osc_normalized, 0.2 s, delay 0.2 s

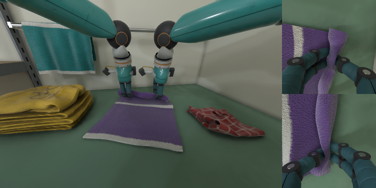R 601 -78 892, 37 -2 -93, 93 -3 37, 3, tips 0 -13 146, 12 7 147, -12 7 147. L 610 56 895, 37 -3 -93, 93 -5 37, 3, tips 0 12 146, 12 -7 147, -12 -9 147. Base. Head 0 24. Camera 201 0 1071, 91 0 -41, 0 -100 0

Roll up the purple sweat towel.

[-0.005, 0.000, 0.003, 0.002, -0.105, 0.000, 1.00, 0.000, 0.000, 0.000, 0.000, 0.000, 0.000, 0.000, 0.000, 0.000, -0.008, -0.001, 0.004, -0.005, -0.105, -0.001, 1.00, 0.000, 0.000, 0.000, 0.000, 0.000, 0.000, 0.000, 0.000, 0.000, 0.000, 0.000, 0.000, 0.000, 0.000]
